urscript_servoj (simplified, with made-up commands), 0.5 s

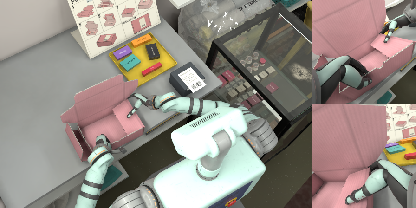R joints 34 29 -47 101 37 -48 110, 493 19 914, 5 85 -53, 98 -15 -15, 79, tips 18 -8 104, 17 84 105, 3 84 105. L joints 7 40 -23 134 52 -89 79, 375 162 911, 0 -34 -94, -100 1 0, 10, tips 14 -28 104, 17 -51 105, 4 -51 104. Torso joints 300. Base. Camera -184 380 2340, 39 -30 -87, -50 -86 7
right: servoj([0.5980, 0.5103, -0.8165, 1.7632, 0.6378, -0.8334, 1.9244])
right: rq_move(6)
right: set_thumb([0.018, -0.008, 0.104])
right: set_index([0.017, 0.084, 0.105])
right: set_middle([0.003, 0.084, 0.105])
left: servoj([0.1275, 0.6901, -0.3931, 2.3380, 0.9096, -1.5493, 1.3750])
left: rq_move(224)
left: set_thumb([0.014, -0.028, 0.104])
left: set_index([0.017, -0.051, 0.105])
left: set_middle([0.004, -0.051, 0.104])
set_torso([0.300])
set_base([0.000, 0.000, 0.0000])

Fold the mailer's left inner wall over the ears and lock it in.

right: servoj([0.5998, 0.5144, -0.8221, 1.7553, 0.6391, -0.8151, 1.9064])
right: rq_move(10)
right: set_thumb([0.012, -0.007, 0.105])
right: set_index([0.018, 0.082, 0.105])
right: set_middle([0.003, 0.083, 0.105])
left: servoj([0.2874, 0.9372, -0.2581, 2.4069, 1.3163, -1.5758, 1.0237])
left: rq_move(136)
left: set_thumb([0.012, -0.019, 0.104])
left: set_index([0.017, -0.059, 0.105])
left: set_middle([0.003, -0.060, 0.105])
set_torso([0.301])
